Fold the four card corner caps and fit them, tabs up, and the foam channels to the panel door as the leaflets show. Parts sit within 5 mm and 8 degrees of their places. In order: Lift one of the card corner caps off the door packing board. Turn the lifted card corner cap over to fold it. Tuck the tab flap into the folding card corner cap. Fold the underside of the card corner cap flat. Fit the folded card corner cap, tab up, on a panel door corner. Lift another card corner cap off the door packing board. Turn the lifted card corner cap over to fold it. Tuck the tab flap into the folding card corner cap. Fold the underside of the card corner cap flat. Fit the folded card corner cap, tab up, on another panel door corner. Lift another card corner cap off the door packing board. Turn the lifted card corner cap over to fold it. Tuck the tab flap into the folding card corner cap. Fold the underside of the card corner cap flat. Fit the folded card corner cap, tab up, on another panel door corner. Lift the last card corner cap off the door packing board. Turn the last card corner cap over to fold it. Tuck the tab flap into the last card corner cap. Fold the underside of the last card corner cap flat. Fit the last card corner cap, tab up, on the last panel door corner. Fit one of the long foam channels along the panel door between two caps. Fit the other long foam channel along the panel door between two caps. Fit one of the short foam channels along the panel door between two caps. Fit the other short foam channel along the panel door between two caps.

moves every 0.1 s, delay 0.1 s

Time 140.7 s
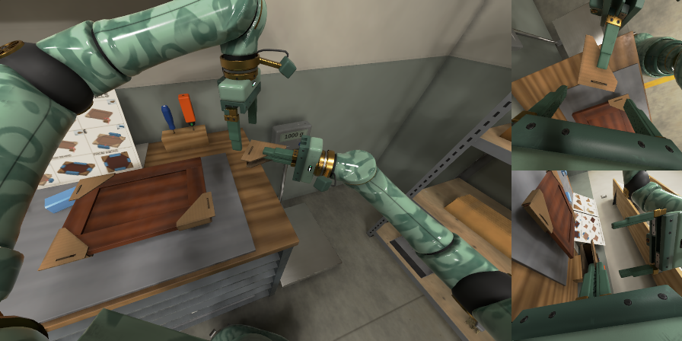C544 R504568333405500531499400498002e597587259 L493557336501600501468502405104e425520314 E512545

hold
hold
hold
hold
L500509498500500500497
L500520498500499500500
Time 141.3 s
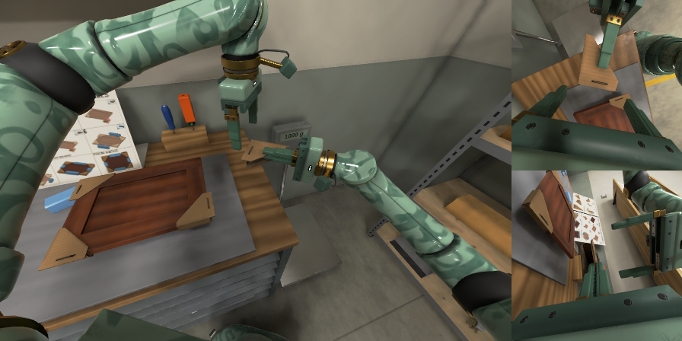C544 R504568333405500531499400498002e597587259 L493558336501600502468502405101e425521314 E512545

L500527499e497524504
L499526500e498528504
L500521499e499523503
L500515499
L500508499
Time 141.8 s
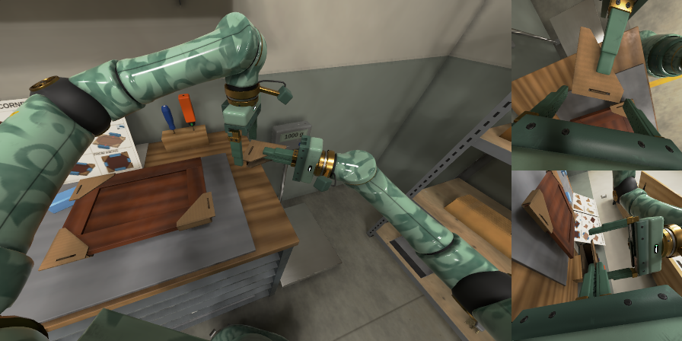C544 R504568333405500531499400498002e597587259 L493570336501600502469502405101e424532316 E512545

L500503500500500500478
hold
L500499499
hold
R500499501500500500510
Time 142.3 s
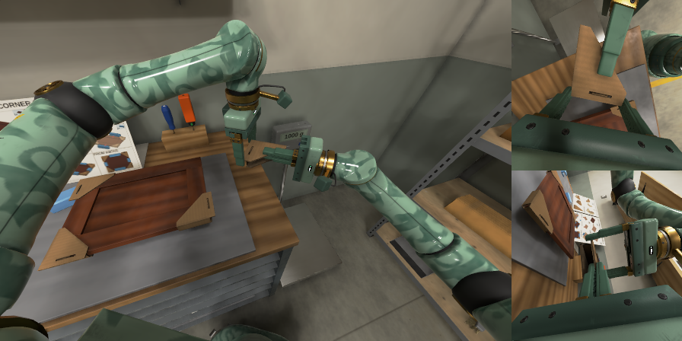C544 R504568333405500531499400498002e597587259 L493571336501600502469502405084e424533316 E512545

R500499501500500500507
hold
R500500499
R501500498
R510500496
R520499493
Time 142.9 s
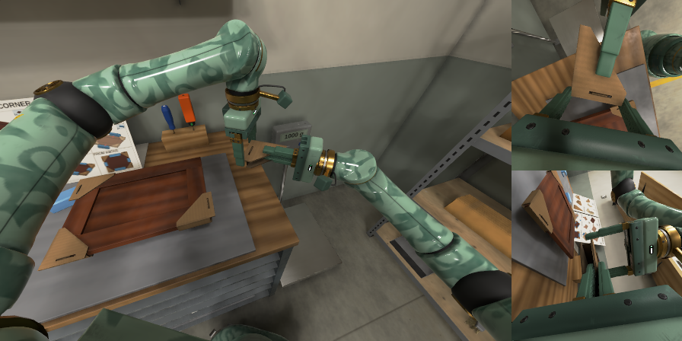C544 R504568333405500531499400498008e598587258 L493571335501600502469502405084e424532316 E512545

R530499490499500500500
R535500488495500502522 L500499500500497500500
R534500488478500507500 L497501504500486500500
R529500490459500513500 L493502507500473500500
R526499491448500517500 L490503511500460499500
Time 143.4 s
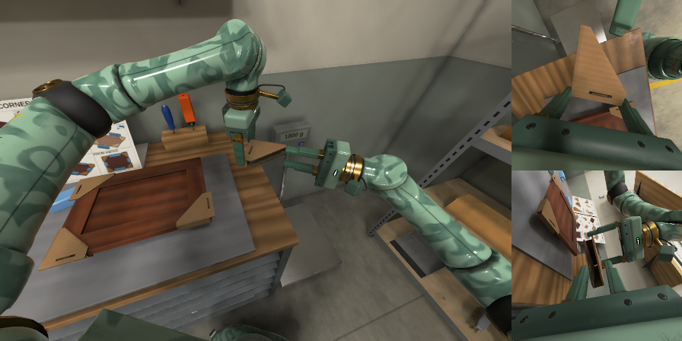C544 R522568327405501532509404528030e608585249 L492572337501600502489502401084e423531316 E512545

R524499491446500518500e520486486 L488503513500451499500
R523499491445500517500 L487503514500447499500
R523499492445500517500 L487503514500447499500
R521499492446500517500 L488504513499448499500
R519500493445500518500 L488504514499446499500
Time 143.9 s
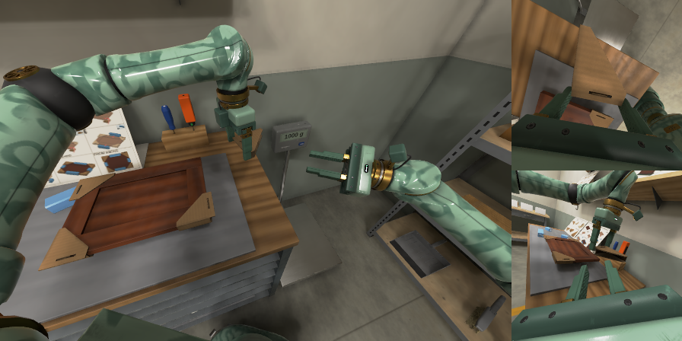C544 R533568324405500532530466589030e618578241 L486573344501600502565501424084e419526314 E512545

R514500495444500518500 L488503514499446500500
R508500497446500517500 L488503514500448500500
R504499498445500517500 L487503514500446500500e497487496
R504499498446500517500 L487504514500447499500e498488497
R504499498445500518500e508482500 L488503514499447499500e500489497
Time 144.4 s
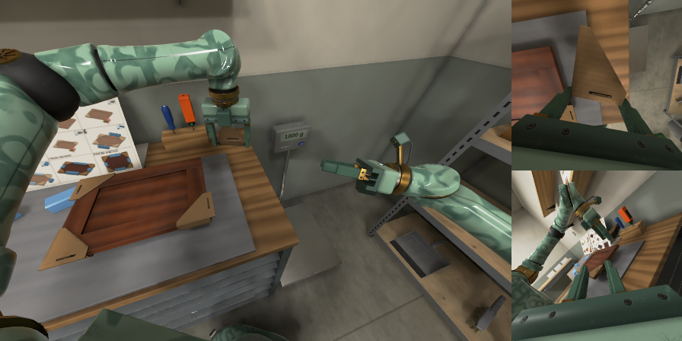C544 R538568322405500532524565572030e623570239 L480576352500600501599499512084e418520312 E512545

R504500498446500517500e507482500 L488504514499447499500e501491498
R504499498455500514500e503490501 L488503514500447500500e502491498
R503500498465500510500e504491500 L488504513500447500500e503492498
R501500499480500506500 L488503514500447500500e503492498
R501499500493500502500 L488503514500447500500e506491499
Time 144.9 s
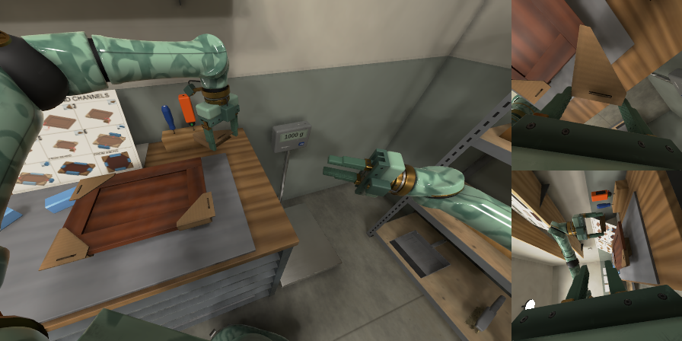C544 R540568321405500532501600502030e625564239 L474578359501600501546499589084e419516311 E512545

R500500499 L488503514500447500500e504499501
L487504514500447500500e502504502
L487505514499447500500e501507502
L487504514500447500500e501508504
L488503514500447500500e502507502
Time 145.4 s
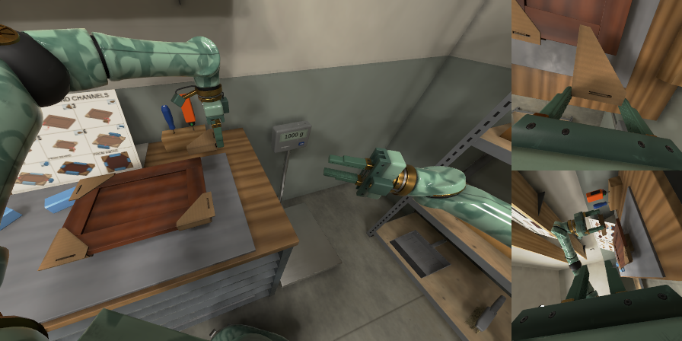C544 R541568321405500532500600500030e625564239 L468580367500600500453500588084e421517312 E512545

L488504513500447500500e503508503
L488504514500447500500e502511503
L488506514500447500500e503511503
L488517512500448500500e502514503
L491528510500453500500
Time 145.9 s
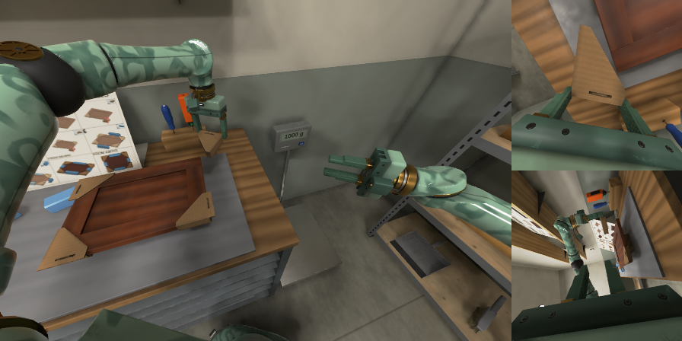C544 R541568321405500532500600500030e625564239 L461583375500600500401500512084e422522314 E512545

L495537505500466500500
L498536502501481500500
L499523500501492500500
L499508499
hold
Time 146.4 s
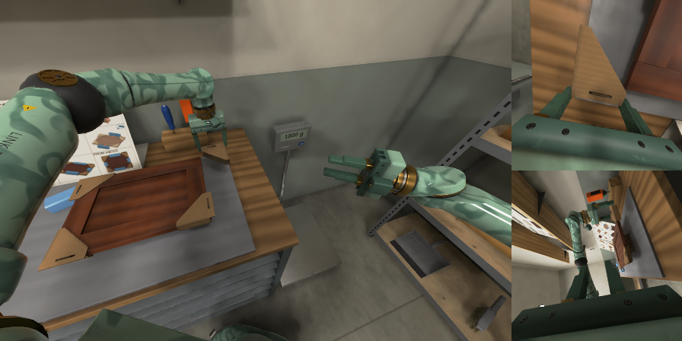C544 R541568321405500532500600500030e625564239 L460598377500600500405500469084e423529315 E512545

L500499499
hold
hold
hold
L502500499504500494500
L503501499507501488500
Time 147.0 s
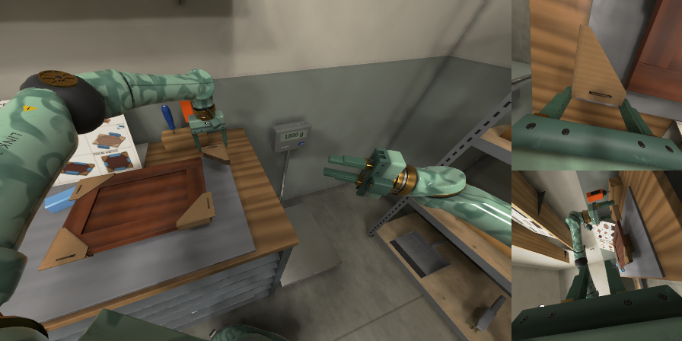C544 R540568321405500532500600500030e625564239 L460598377502600502405503470084e421529315 E512545

L500500497508501484500
L495500496506500484500
L494501497504500489500
L494503497502500494500
L495504498500500499500
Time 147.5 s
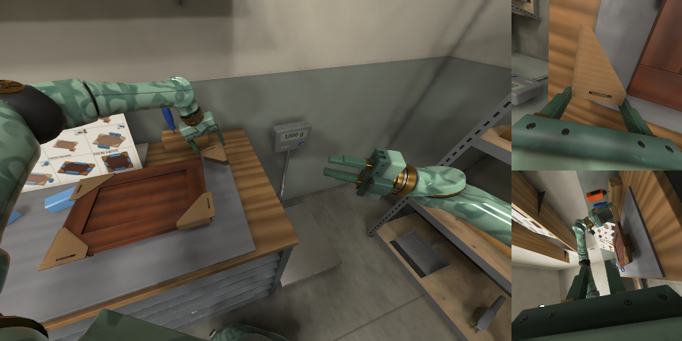C544 R541568321405500532500600500030e625564239 L458599376524597511408526472084e406531310 E512545

L495505498499500502500
L496506498497500509500
L495507497496500515500
L490505497497500516500
L484504495499500514500
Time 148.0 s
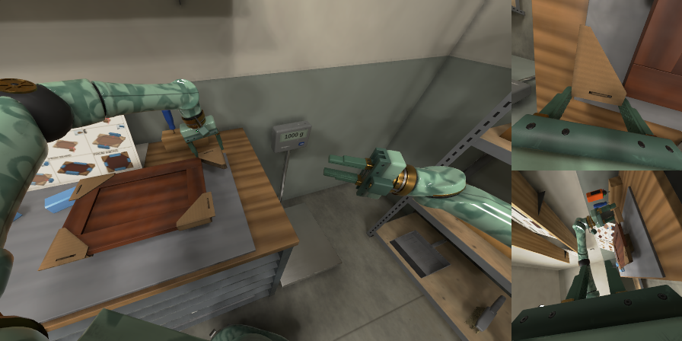C544 R540568321405500532500600500030e625564239 L455602374507600507405509471084e411530312 E512545

L479502492501500509500e495491497
L476500491501500505500
L477499491501500502500
L481499492501500501520
L489499495
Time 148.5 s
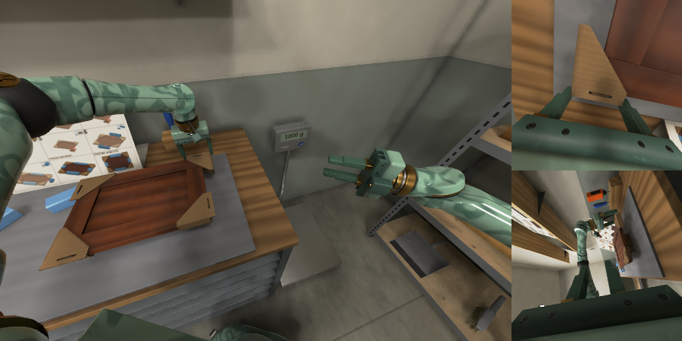C544 R541568321405500532500600500030e625564239 L444603371498600509404501471089e405528309 E512545

hold
hold
L500499500499499501500
L498495499493499506500
L498490496487499511500
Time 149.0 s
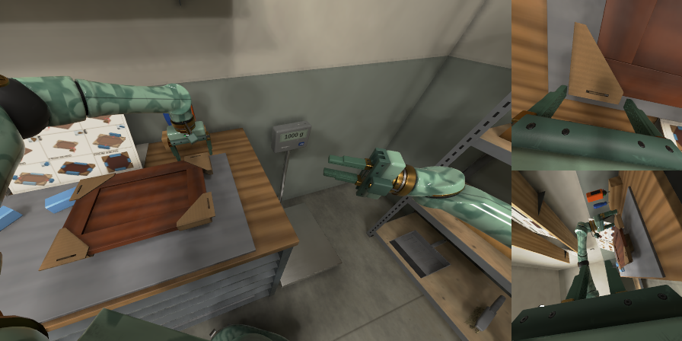C544 R541568321405500532500600500030e625564239 L443603371495600505405496470104e407527310 E512545

L503492487489500509500e516500506
L505496476
L500499472
L495498475
L494500481
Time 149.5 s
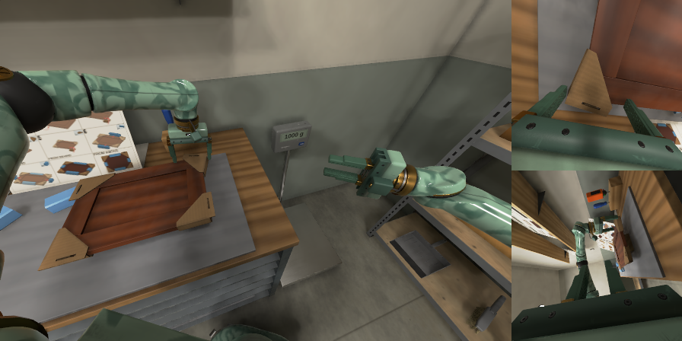C544 R541568321405500532500600500030e626564239 L443600360486599496405486471104e406525309 E512545

L493500488
L494500492
L496499495
L498499497
hold
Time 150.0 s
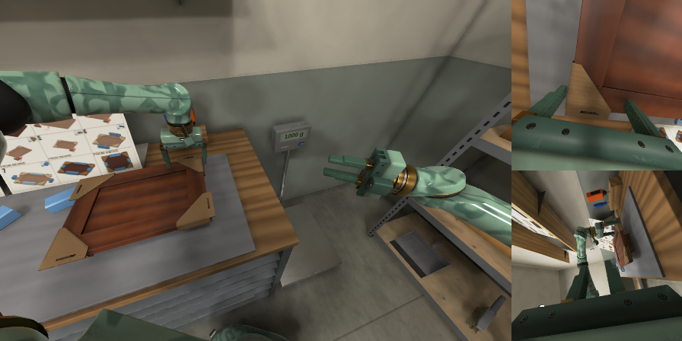C544 R541568321405500532500600500030e625564239 L440600356487599496405486471104e401524307 E512545

L502499500
L504496501
L504489501
L503484501
L501488500
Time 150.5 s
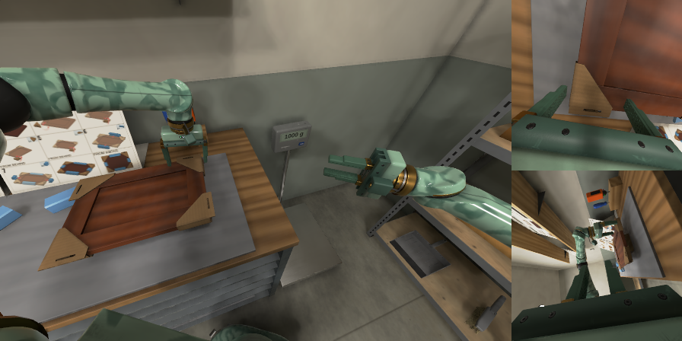C544 R541568321405500532500600500030e625564239 L442596357486599496405486471104e402523307 E512545

hold
hold
hold
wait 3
L485499496501490500460
L468499492502479499460
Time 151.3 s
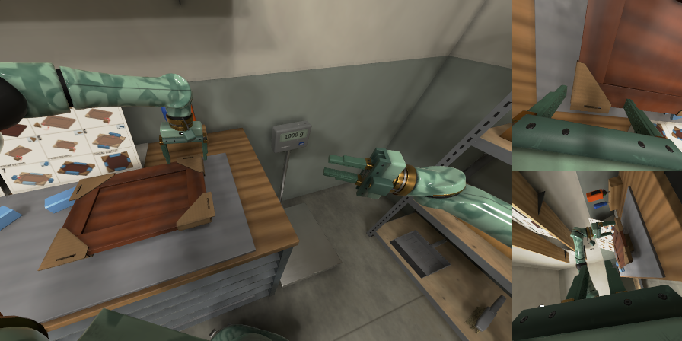C544 R540568321405500532500600500030e625564239 L440595356486599496407486466090e401522306 E512545

L451498488503470499465e463505477
L444498485503466499500e458511472
L440498485502464499500e459514468
L440499485502463499500
L441499486503463500500e467513467
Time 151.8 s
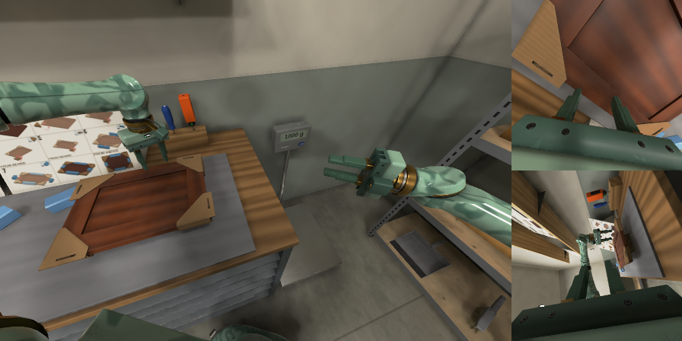C544 R541568321405500532500600500030e625564239 L411595350492600494443491419055e381527291 E512545

L440499485503462500500e473514466
L439499485502463500500e477514467
L439499486503463499500e480512470
L440499486503463500500
L440498486503463500500
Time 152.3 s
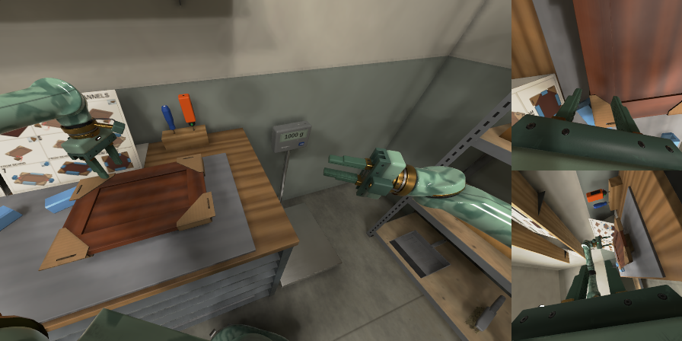C544 R541568321405500532500600500030e625564239 L380595344498600496507496400055e368534274 E512545

L440498486503463500500
L441499487503464499500
L449499488502469500500
L462499491501477500500
L479498495501487501500
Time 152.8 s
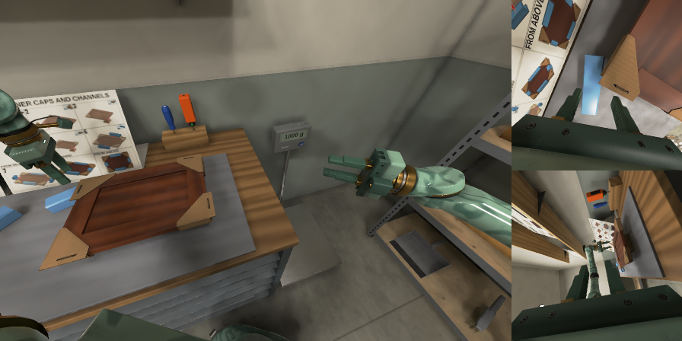C544 R541568321405500532500600500030e625564239 L351594337501600500563499422055e365538266 E512545

L493499499
hold
hold
hold
hold
hold
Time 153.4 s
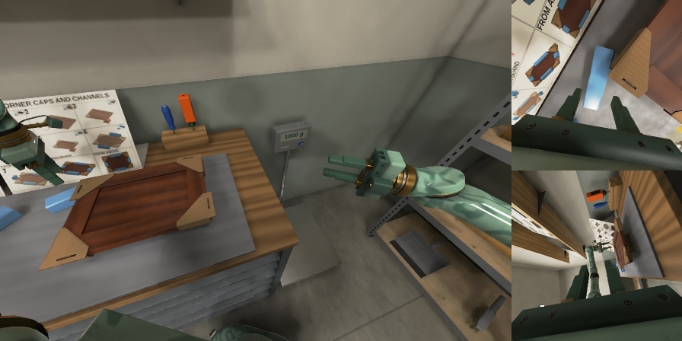C544 R541568321405500532500600500030e625564239 L351594338500600500564500423055e365538266 E512545

hold
hold
hold
L500499500
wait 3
L501514500
L502528501
L501537501
L501536501501500500500
